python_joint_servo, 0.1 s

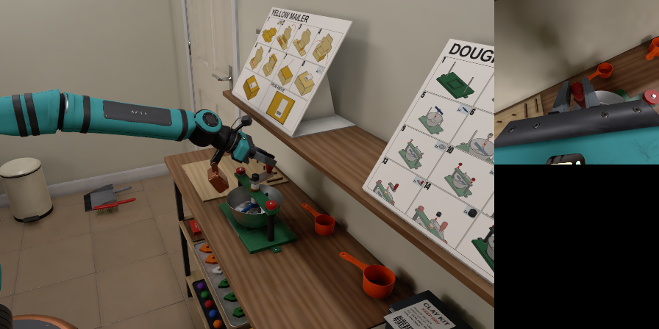R joints -12 8 99 -52 23 -119, 906 110 198, 84 -14 -52, -17 -99 0, 23. Base. Camera 557 -900 722, 23 86 -45, 96 -27 -2
arm.servo_j([-0.210, 0.147, 1.734, -0.907, 0.409, -2.072])
arm.gripper.move(0.023)
base.move(0.000, 0.000, 0.000)

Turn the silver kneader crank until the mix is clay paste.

arm.servo_j([-0.115, 0.120, 1.769, -0.811, 0.329, -2.211])
arm.gripper.move(0.017)
